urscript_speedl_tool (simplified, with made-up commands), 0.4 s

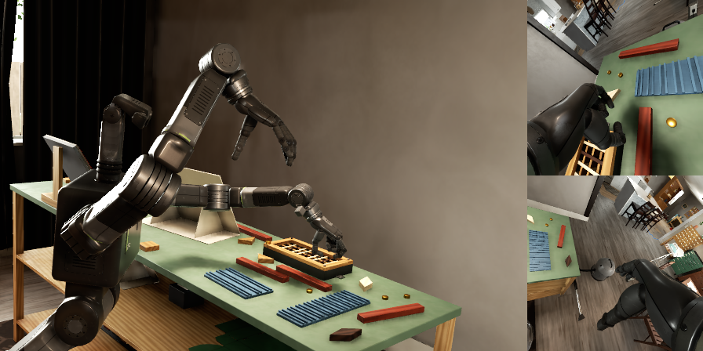R 13 210 1296, 0 100 0, 100 0 -1, 96, tips 15 -12 123, 21 106 124, 4 106 125, -13 107 122, -28 104 102. L 255 619 1857, 3 100 0, -97 2 25, 18, tips 17 -24 106, 17 -70 108, 6 -43 74, -10 -41 66, -21 -39 59. Base. Camera 1572, 1 19 98, 100 -7 0

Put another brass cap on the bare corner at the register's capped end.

right: speedl(in_tool([0.000, 0.000, 0.000, 0.00, 0.00, 0.00]), a=5)
right: rq_move(0)
right: set_thumb([0.000, 0.000, 0.000])
right: set_index([0.000, 0.000, 0.000])
right: set_middle([0.000, 0.000, 0.000])
right: set_ring([0.000, 0.000, 0.000])
right: set_little([0.000, 0.000, 0.000])
left: speedl(in_tool([0.129, 0.060, 0.004, 0.00, 0.01, 0.52]), a=5)
left: rq_move(207)
left: set_thumb([0.000, 0.000, 0.000])
left: set_index([0.000, 0.000, 0.000])
left: set_middle([0.000, 0.000, 0.000])
left: set_ring([0.000, 0.000, 0.000])
left: set_little([0.000, 0.000, 0.000])
set_base([0.000, 0.000, 0.000])
